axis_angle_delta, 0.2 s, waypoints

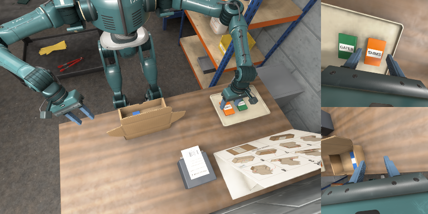R 512 -243 996, 38 33 -87, 0 -94 -35, 50. L 568 411 889, 15 0 -99, 0 -100 0, 67. Base. Camera 841 -37 1623, -43 14 -89, 27 96 2

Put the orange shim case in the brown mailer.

right position: 0.0 0.0 0.0
left position: 0.0 0.0 -1.8
base: 0.0 0.0 0.0
